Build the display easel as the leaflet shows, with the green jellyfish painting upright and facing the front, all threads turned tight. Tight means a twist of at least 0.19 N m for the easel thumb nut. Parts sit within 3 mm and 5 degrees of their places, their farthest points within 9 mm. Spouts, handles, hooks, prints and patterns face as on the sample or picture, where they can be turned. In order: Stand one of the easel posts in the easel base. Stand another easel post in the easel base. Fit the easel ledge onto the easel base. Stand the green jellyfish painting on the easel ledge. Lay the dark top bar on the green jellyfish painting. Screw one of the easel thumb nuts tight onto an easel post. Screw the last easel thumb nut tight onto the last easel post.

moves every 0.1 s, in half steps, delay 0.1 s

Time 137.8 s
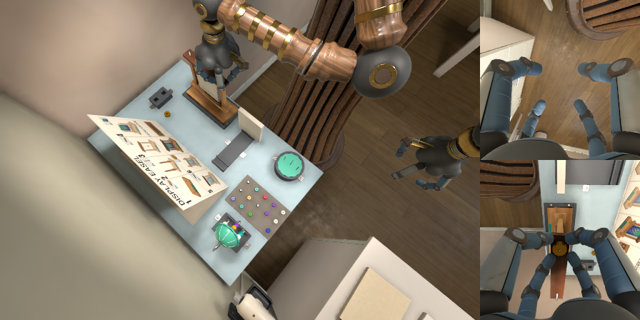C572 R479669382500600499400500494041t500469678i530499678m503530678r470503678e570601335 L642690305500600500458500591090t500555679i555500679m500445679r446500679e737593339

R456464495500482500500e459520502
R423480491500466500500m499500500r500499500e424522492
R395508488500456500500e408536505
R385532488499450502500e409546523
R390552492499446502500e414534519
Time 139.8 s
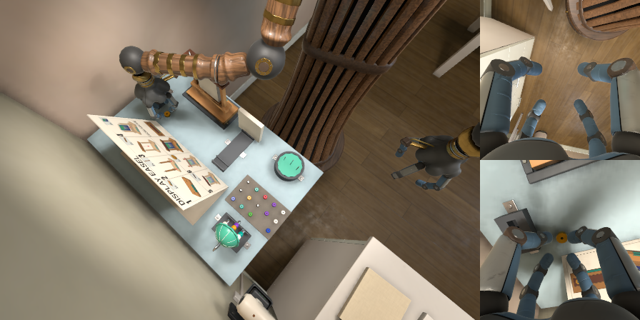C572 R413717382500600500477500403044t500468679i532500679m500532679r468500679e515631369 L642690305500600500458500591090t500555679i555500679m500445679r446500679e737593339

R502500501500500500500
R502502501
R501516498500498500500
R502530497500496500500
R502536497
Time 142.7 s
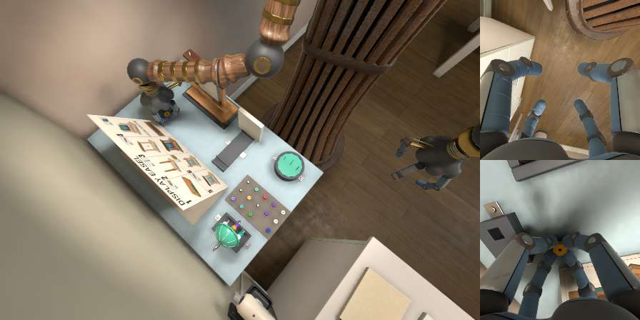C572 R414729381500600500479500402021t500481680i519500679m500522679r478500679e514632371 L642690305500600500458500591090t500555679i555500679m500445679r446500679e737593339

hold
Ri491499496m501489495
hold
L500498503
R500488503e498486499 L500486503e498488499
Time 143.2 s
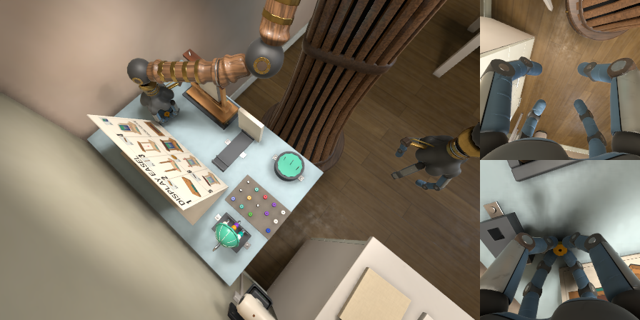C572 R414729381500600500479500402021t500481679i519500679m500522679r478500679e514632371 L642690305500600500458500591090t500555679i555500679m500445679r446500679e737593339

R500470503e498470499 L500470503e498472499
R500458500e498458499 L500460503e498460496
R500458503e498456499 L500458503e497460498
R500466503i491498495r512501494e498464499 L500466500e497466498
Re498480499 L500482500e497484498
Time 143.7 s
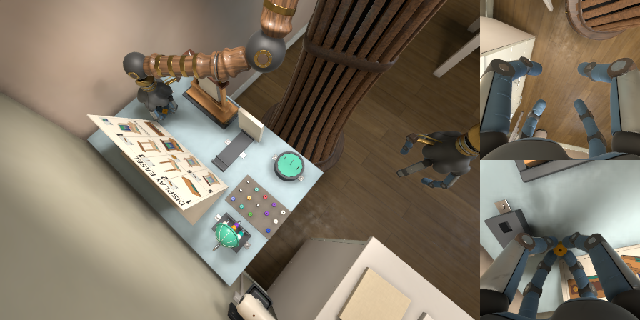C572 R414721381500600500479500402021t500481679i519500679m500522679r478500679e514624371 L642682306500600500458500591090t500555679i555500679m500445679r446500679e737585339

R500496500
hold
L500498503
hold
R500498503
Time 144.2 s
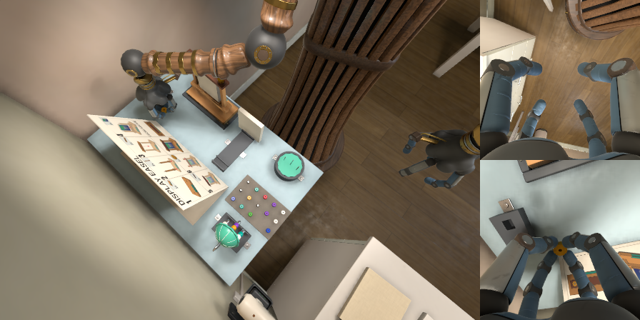C572 R414719381500600500479500402021t500481679i519500678m500522679r478501679e514622371 L642680305500600500458500591090t500555679i555500679m500445679r446500679e737583339

R505484506500498500500
R513466512500494500500
R520444520500490500500i490499495m500488494r513500493
R528426523500488500500t500509496i489499494m500486493r515500492e536510511
R534410525500482500500t499510495i487499493m500485492r516500491e541510512
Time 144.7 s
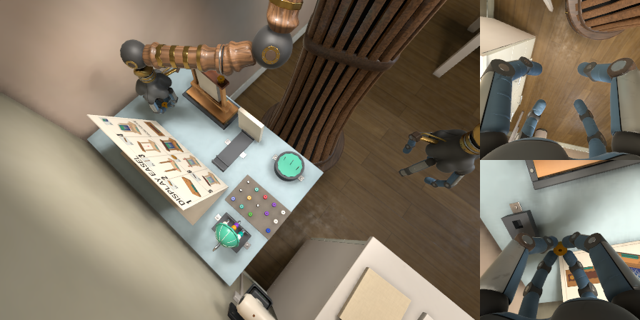C572 R418707384499600500486500401021t500481679i519500678m500522679r479501679e521624373 L642680305500600500458500591090t500555679i555500679m500445679r446500679e737583340

R539404528500478497500m499484492e537514520
R542402531500474497500e533514526
R542402533500472497500e530512527
R546404536500472497500e526510526
R549408538500472497500e522510528
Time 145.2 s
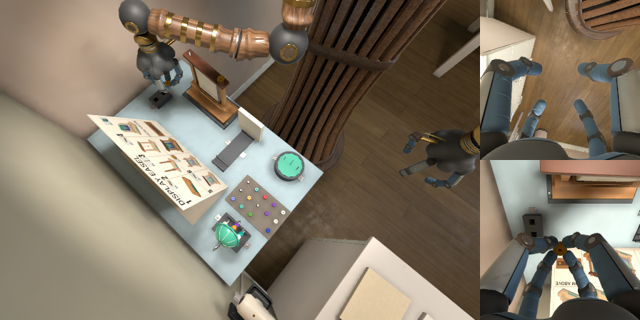C572 R429680392499600500510500400020t500481679i519500678m500521678r479501679e532628380 L642680305500600500458500591090t500555679i555500679m500445679r446500679e737583339

R554414544500472497500e522508524
R560420551500474497500e520504507
R558434552501478496500e514488461
R554450552501482496500e504472424
R543468543501488496500e499472430
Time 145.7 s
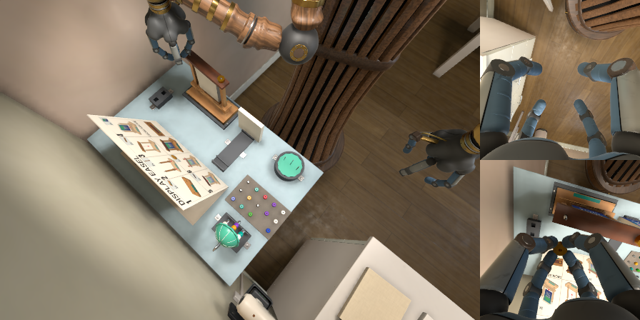C572 R443662403499600500530500405020t500481679i519500678m500521678r479500679e537628379 L642680306500600500458500591090t500555679i555500679m500445679r446500679e737583339

R532480534502494497500e497480453
R518490523501496498500e498490476
hold
R499500504501500498500
hold
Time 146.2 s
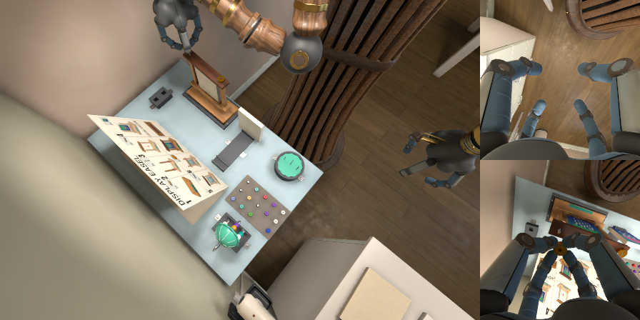C572 R449658409499600500535500406020t500481679i519500678m500521678r479500679e537623368 L642680305500600500458500591090t500555679i555500679m500445679r446500679e737583339

R499502502
R501510508
R504522515
R503526517
R501524516
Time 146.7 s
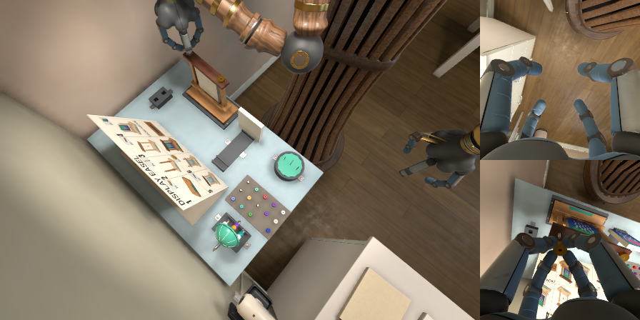C572 R449661411500600500535500406020t500481679i519500678m500521678r479500679e538623368 L642680305500600500458500591090t500555679i555500679m500445679r446500679e737583339

R502520511
R499518504t499511494i487498493m501485492
R499516502
R499514502
R499508502
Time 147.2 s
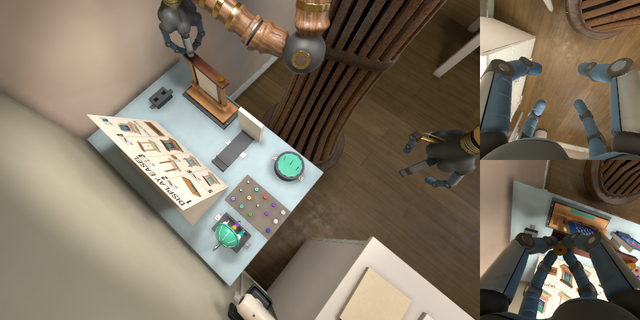C572 R449666412500600500535500406020t500481679i519499678m500521678r479501679e539623367 L642680305500600500458500591090t500555679i555500679m500445679r446500679e737583339

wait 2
R500500503
hold
R499502502500502500500
R497504500500508500500t499510495i488499494m499486493
R498506499498518499500
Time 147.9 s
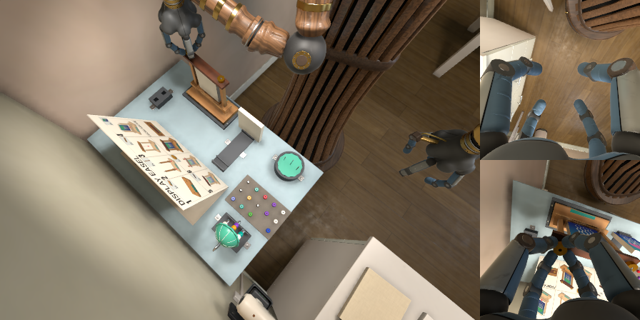C572 R449667412500600500534501406020t500481679i519499678m500521678r479501679e539623367 L642680305500600500458500591090t500555679i555500679m500445679r446500679e737583339

R498508499498530499500t499510495r515500493
R497508500500550500500
R498504499500580500500e470456426
R498504499500600500500
R497504498501608498500
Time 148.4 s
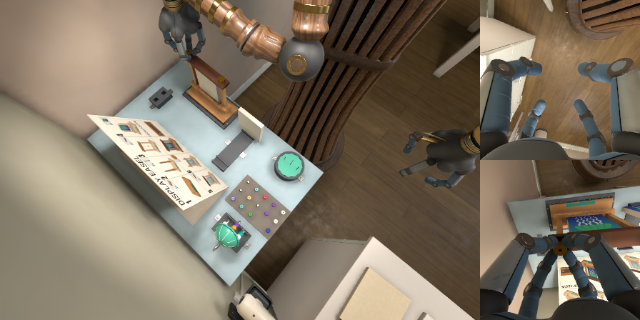C572 R449668411500600499484499401021t500481679i519499679m500521679r479501679e535617357 L642680305500600500458500591090t500555679i555500679m500445679r446500679e737583339

R498502499501610498500e446428411
R500502500502608501500
R499502502502608501500
R499502502501610498500e433414436
R499504502501610498500
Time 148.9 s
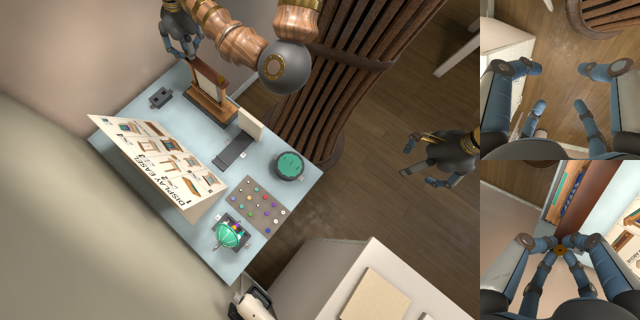C572 R449668410500600500407500463021t500481679i519499679m500521679r479501679e520598335 L642680305500600500458500591090t500555679i555500679m500445679r446500679e737583340

R499504502500608500500e431412452
R500502500500608500500
R499502502500608500500
R499502502501608498500e428412480
R498502503501608498500
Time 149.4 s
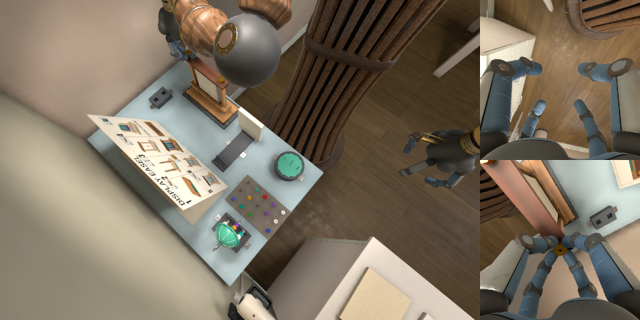C572 R449668410500600500420500560021t500481679i519499679m500521679r479501679e500575324 L642680305500600500458500591090t500555679i555500679m500445679r446500679e737583340

R498502503500608500500e428412494
R499502502502608501500
R499502502500608500500
R500502503500608500500e431418517
R499502504501608498500
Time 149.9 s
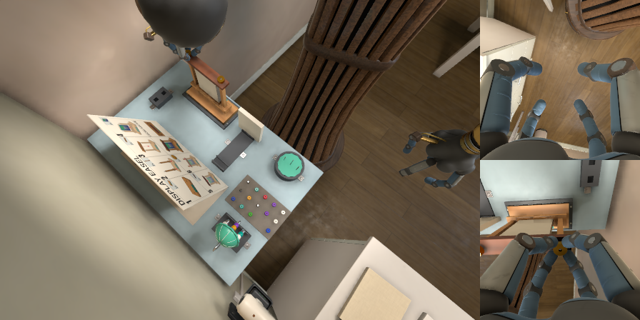C572 R448669410500600500511500599021t500481679i519499679m501521679r479501679e480552323 L642680305500600500458500591090t500555679i555500679m500445679r446500679e737583340

R498502503501608498500e429418533
R499502504500608500500
R500502503500608500500e435426545
R500502503500606500500t499510495i489500494m498486493r514499492
R500502503500606500500e436430560
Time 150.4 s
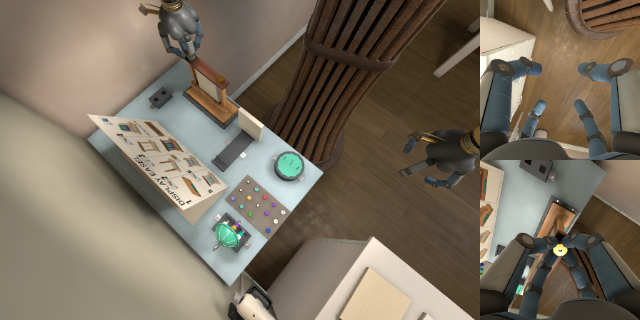C572 R448669410500600500591500542021t500481679i519499679m501521679r479501679e460530334 L642680305500600500458500591090t500555679i555500679m500445679r446500679e737583340

R502502504501606498500
R502502504501600498500e467462538
R500502503500596500500e492492511
R503502500500594500500e502502497
R504502501500592500500e501502498
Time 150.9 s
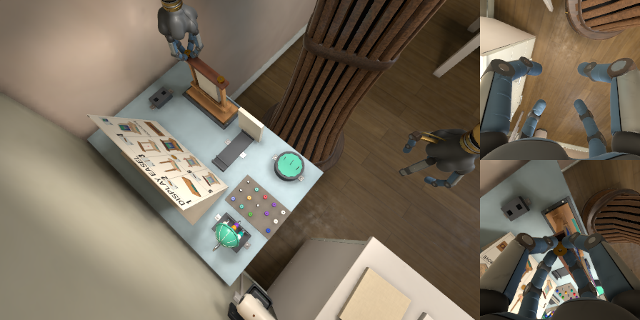C572 R448669411500600500582500442021t500481679i519500678m500521679r479500679e449518345 L642680306500600500458500591090t500555679i555500679m500445679r446500679e737583340

R502502501500564500500e501502498
R500502503500528500500
R500502503
hold
Rt499509496i490499496m499488494r513501494
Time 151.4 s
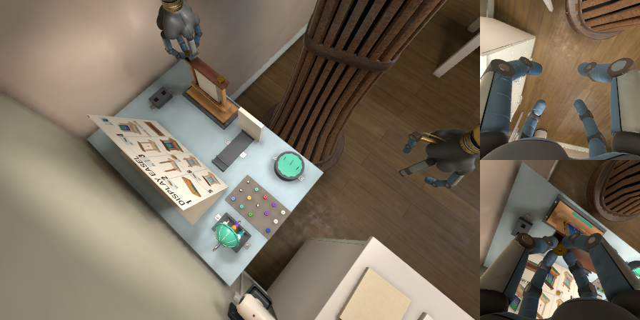C572 R448669411500600500561500420021t500481679i519500678m500521679r479500678e449518346 L642680305500600500458500591090t500555679i555500679m500445679r446500679e737583340

R502502501500496500500t500504498i496499498m500494497r506500497e509508487
R502502501498492499500t500499500i500500499m500501500r499500500e515516479
R502502501498484499500i501500500e518524479
R500502503500474500500t500498500i502500500m500502500r499500500
R500502503500446500500t500498500i502500500m500502500r498500500
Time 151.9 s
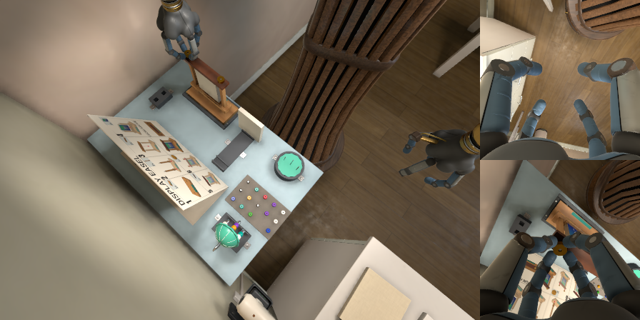C572 R448669410500600500567500426024t500479679i521500679m499523679r477500679e451520343 L642680305500600500458500591090t500555679i555500679m500445679r446500679e737583340

R500502503500414500500t500496500i504500500m500504500r496500500
R502500504500396500500t500495500i504500500
R502498501499390502500m501501500r498500500 L502500501
R502498501499390502500i502500500e570574455
R500500503500390500500
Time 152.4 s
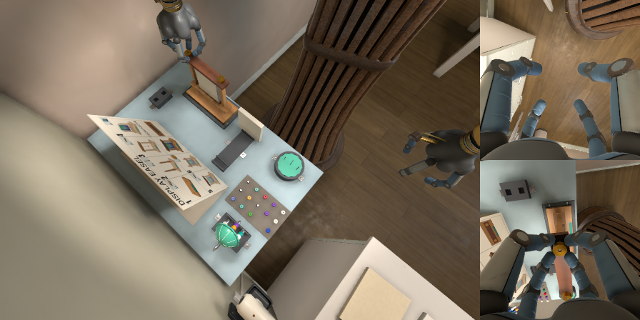C572 R448669410501600500600499503033t500474679i525500679m500526679r474500679e465536330 L642680305500600500458500591090t500555679i555500679m500445679r446500679e737583340

R500502503500392500500
R500502503497392500500
R500500503497392500500
R500500503499392502500e572578493
R500502503500390500500
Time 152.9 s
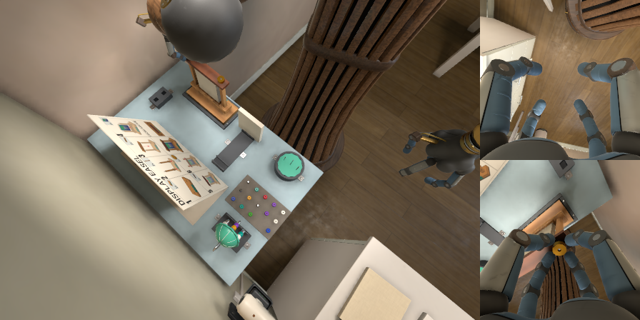C572 R448669411500600500548500588032t500474679i526500679m500526679r474500679e485558323 L642680305500600500458500591090t500555679i555500679m500445679r446500679e737583340

R500502503498390499500
R502502504497392500500
R500500503497392500500
R500500503499392502500e570580529
R500502503498392499500
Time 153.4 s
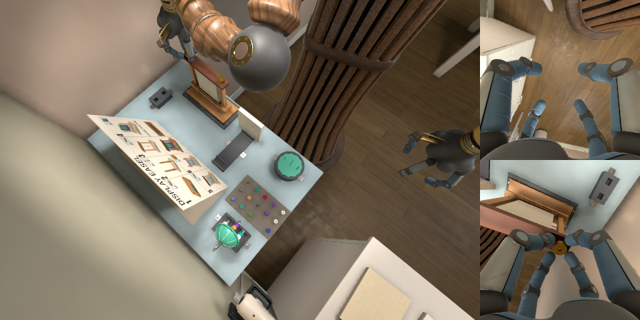C572 R449669411500600500448500585032t500474679i526500679m500526679r474500679e505582326 L642680305500600500458500591090t500555679i555500679m500445679r446500679e737583340

R498500503498392499500
R498500503497392500500
R500502503497392500500
R500502503498390499500
R499502504498390499500
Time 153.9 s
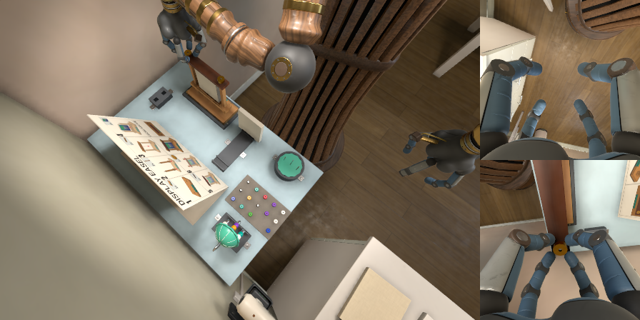C572 R449669410500600501400500499032t500474679i526500679m500526679r474500679e524604340 L642680305500600500458500591090t500555679i555500679m500445679r446500679e737583340

R499502504497392500500
R500500503497392500500e544554582
R499500502498392499500
R499502502498392499500
R499502504498392499500
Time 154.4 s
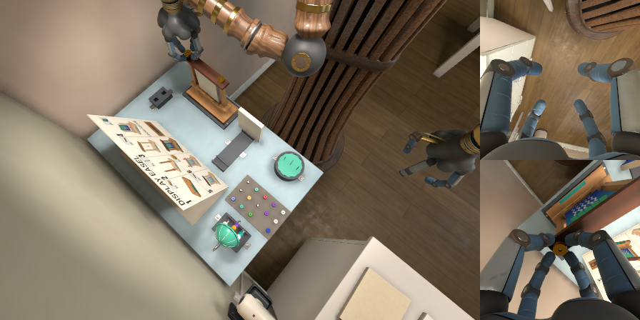C572 R449669410500600501451501413032t500474679i526500679m500526679r474500679e538621364 L642680305500600500458500591090t500555679i555500679m500445679r446500679e737583339

R499500504498392499500
R498500503498392499500
R499500502498424499500
R500500503497470500500
hold
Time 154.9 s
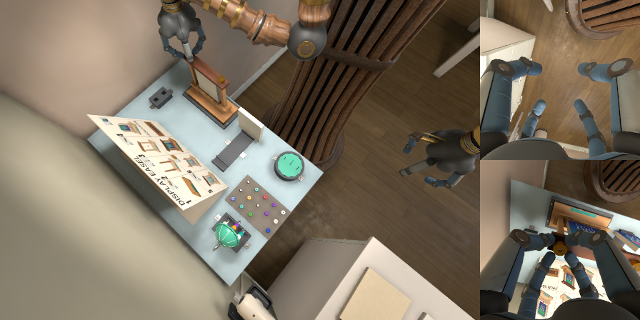C572 R449669411500600500535500406032t500474679i526500679m500526679r474500679e544629384 L642680306500600500458500591090t500555679i555500679m500445679r446500679e737583339

hold
R499500502500504500500t500502499i499500500m500499500r501500500
R497500500500510500500t500506499i496500500m500495500r505500500e496494482
R499502502500518500500
R499502502500530500500t500505500i495500500m500495500r505500500
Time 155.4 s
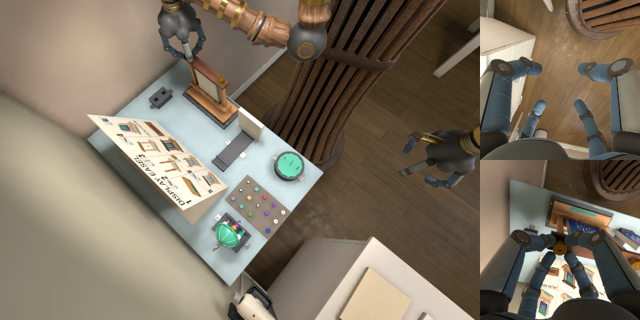C572 R448669410500600500530500404027t500477679i524500679m500523679r476500679e543628382 L642680305500600500458500591090t500555679i555500679m500445679r446500679e737583339

R500500500500560500500t500504500i495500500m500495500r505500500
R500500503500592500500t500499500i495500500m499500500r505500500
R499500502500608500500t500502499i498500499m499497499r503500499
R499502502500610500500t500505497i493500496m499492496r507500496
R499502502501608498500t500509496i489501493m499487493r512499493
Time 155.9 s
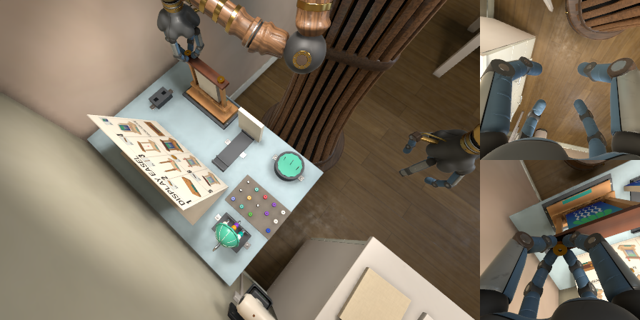C572 R449669410500600499457500410022t500479679i521499680m501521679r480500680e539623368 L642680305500600500458500591090t500555679i555500679m500445679r446500679e737583339

R500500503501608498500t500509495i487501492m499486492r513499492
R500500503502610501500
R500498503502610501500m499487493
R500498503503608500500i488502494
R500498503501608498500e435418426
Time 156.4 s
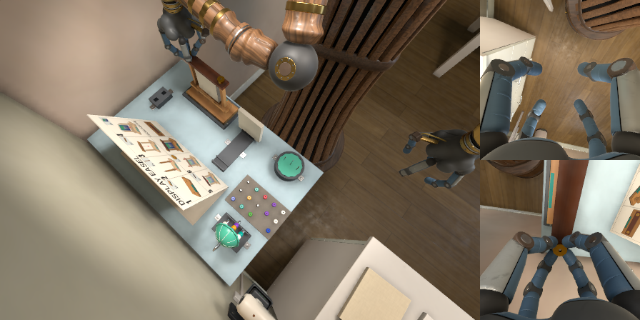C572 R449669410500600499400500492019t500480678i520499678m501520678r480500678e527607344 L642680305500600500458500591090t500555679i555500679m500445679r446500679e737583340

R500498503500608500500
R500498503502610501500
R500498503503610500500
R502498501501608498500
R499498502500608500500e429412468
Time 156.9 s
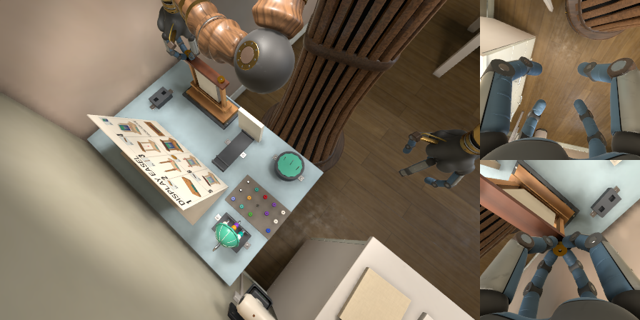C572 R449669410500600500443500582019t500481678i520499678m501520678r480500678e508585327 L642680305500600500458500591090t500555679i555500679m500445679r446500679e737583340

R500498503500610500500
R500498503501610498500
R502498501501608498500e433412491
R500498500503608500500r512498494
R500498503503608500500e431412507
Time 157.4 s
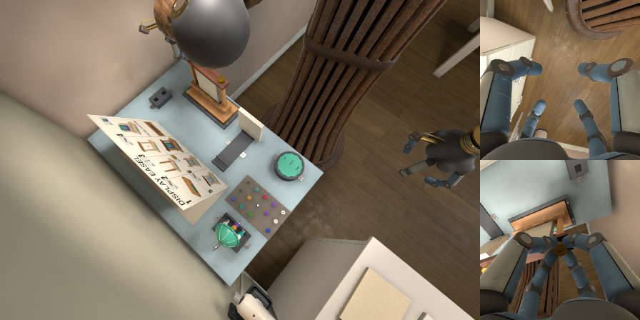C572 R449670410500600499542500591019t500481678i520499678m501520678r480500678e487562323 L642680305500600500458500591090t500555679i555500679m500445679r446500679e737583340

R500498503500608500500
R500498503500610500500
R500498503500610500500
R500498500500608500500e433418538
R500498500501608498500
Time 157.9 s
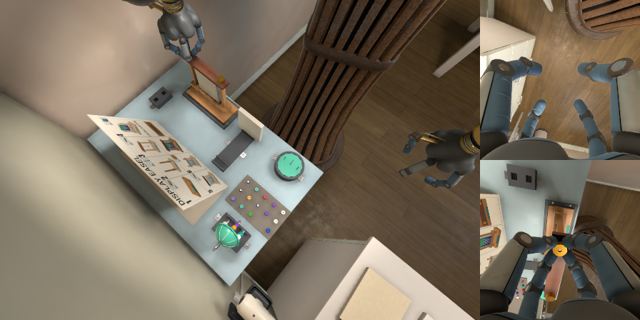C572 R448670410500600500600500500019t500480678i520500678m500520678r480500679e464535331 L642680305500600500458500591090t500555679i555500679m500445679r446500679e737583340

R502498501501608498500
R502496501500606500500
R500496503500600500500
R500498503500564500500
R502496501500524500500
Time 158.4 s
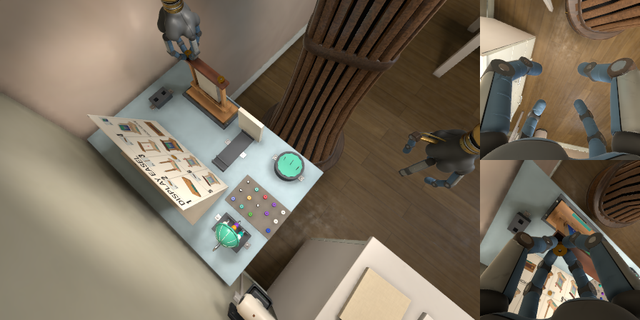C572 R448670410500600500565500424019t500480678i520500678m500520678r480500679e451521343 L641680306500600500458500591090t500555679i555500679m500445679r446500679e737583340

hold
hold
R502498501
hold
R500498503498498499500t500505498i493501497m500493497r507499497e504502495
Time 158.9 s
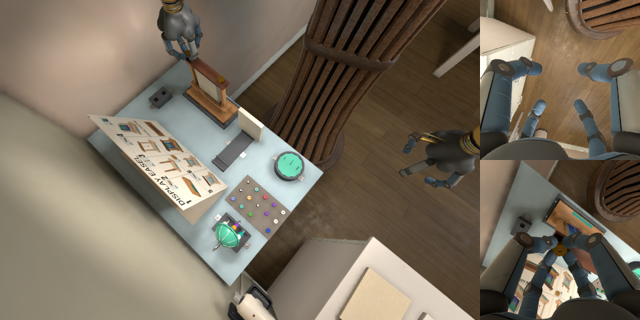C572 R448670410500600500561500421019t500480678i520500678m500520678r480500679e449519345 L642680305500600500458500591090t500555679i555500679m500445679r446500679e737583340

R500498503498494499500t500501500i499500500m500499500r501500500e513510482
R502498501500488500500t500499500i501500500m500501500r499500500e519516477
R502498501500480500500t500498499i501500499m500501499r499500499
R502498501500458500500t500498499i502500499m500502499r498500499
R502498501500424500500t500497500i503500500m500502500r498500500
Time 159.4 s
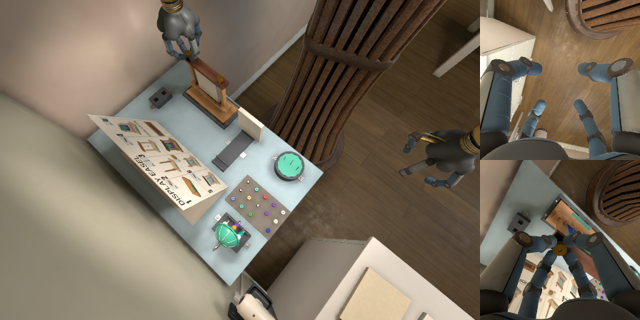C572 R448669410501600500571499430024t500478678i521500678m500522679r478500679e452522342 L642680305500600500458500591090t500555679i555500679m500445679r446500679e737583340

R502500504500400500500i503500500m500503500r497500500
R500500503499392502500
R502500501499392502500m500502500r498500500
R502500501499392502500t500499500i501500500
R500500503499392502500m500501500e568574471
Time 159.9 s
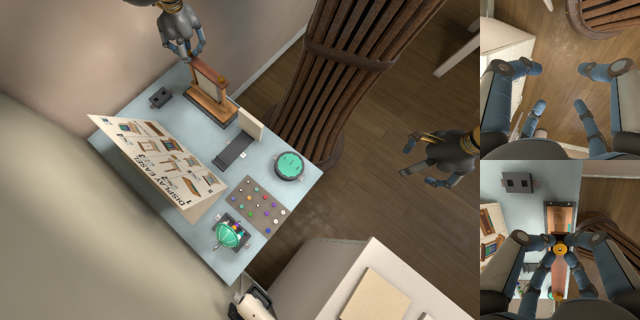C572 R449669410501600500598499518029t500476679i525500678m500525679r475500679e468540328 L642680305500600500458500591090t500555679i555500679m500445679r446500679e737583340

R499500504500392500500t500499500
R499500504500392500500
R500500503497390500500
R500500503497390500500
R500502503499392502500
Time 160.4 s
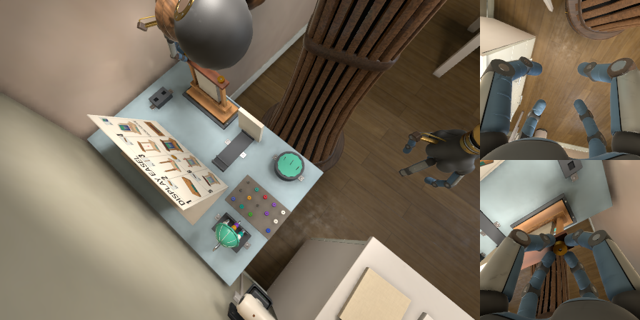C572 R449669410501600500534500594031t500475679i525500678m500525679r475500679e488562323 L642680305500600500458500591090t500555679i555500679m500445679r446500679e737583340

R500502503500392500500e572580513
R500500503498392499500
R500500503498392499500
R500500503497392500500
R500500503497392500500
